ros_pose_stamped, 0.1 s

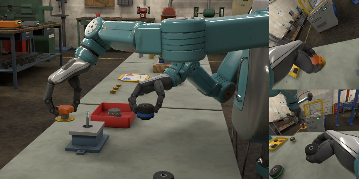R 414 159 149, 1 79 -61, 100 -1 0, 44, tips 15 17 124, 21 76 125, 4 75 125. L 609 314 179, 0 0 -100, -77 -64 0, 37, tips 16 -20 124, 21 -71 125, 4 -71 126. Base. Camera 240 1224 459, 19 -96 -23, -98 -19 1
right_pose: {position: {x: 0.4141, y: 0.1594, z: 0.1490}, orientation: {x: -0.637, y: -0.633, z: -0.313, w: 0.310}}
right_gripper: {position: 0.0438}
right_thumb: {thumb_x: 0.0151, thumb_y: 0.0169, thumb_z: 0.1241}
right_index: {index_x: 0.0207, index_y: 0.0761, index_z: 0.1255}
right_middle: {middle_x: 0.0040, middle_y: 0.0753, middle_z: 0.1254}
left_pose: {position: {x: 0.6090, y: 0.3135, z: 0.1785}, orientation: {x: 0.906, y: -0.423, z: 0.000, w: 0.000}}
left_gripper: {position: 0.0365}
left_thumb: {thumb_x: 0.0158, thumb_y: -0.0197, thumb_z: 0.1241}
left_index: {index_x: 0.0211, index_y: -0.0713, index_z: 0.1254}
left_middle: {middle_x: 0.0043, middle_y: -0.0711, middle_z: 0.1255}
base: {forward: 0.0000, left: 0.0000, turn_left: 0.000}

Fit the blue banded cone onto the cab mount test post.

right_pose: {position: {x: 0.4627, y: 0.1469, z: 0.1683}, orientation: {x: -0.654, y: -0.615, z: -0.321, w: 0.301}}
right_gripper: {position: 0.0292}
right_thumb: {thumb_x: 0.0163, thumb_y: 0.0311, thumb_z: 0.1217}
right_index: {index_x: 0.0204, index_y: 0.0661, index_z: 0.1241}
right_middle: {middle_x: 0.0041, middle_y: 0.0697, middle_z: 0.1237}
left_pose: {position: {x: 0.6089, y: 0.3134, z: 0.1793}, orientation: {x: 0.906, y: -0.423, z: 0.000, w: 0.000}}
left_gripper: {position: 0.0215}
left_thumb: {thumb_x: 0.0172, thumb_y: -0.0357, thumb_z: 0.1211}
left_index: {index_x: 0.0204, index_y: -0.0608, index_z: 0.1232}
left_middle: {middle_x: 0.0047, middle_y: -0.0660, middle_z: 0.1244}
base: {forward: -0.0002, left: 0.0000, turn_left: 0.000}
